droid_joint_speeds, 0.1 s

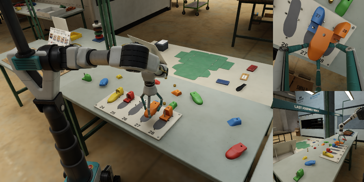R joints 62 121 -101 114 -90 53 -65, 148 -559 94, 0 1 -100, -56 -83 -1, 73, tips 0 -45 199, 36 20 199, -37 21 199. Torso joints 491. Base. Camera -852 -715 954, 80 19 -57, 16 -98 -10

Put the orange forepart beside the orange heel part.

[0.03, 0.10, -0.14, -0.23, 0.16, -0.15, -0.22, 0.67, 0.000, 0.000, 0.000, 0.000, 0.000, 0.000, 0.000, 0.000, 0.000, 0.000, 0.000, 0.000, 0.00]
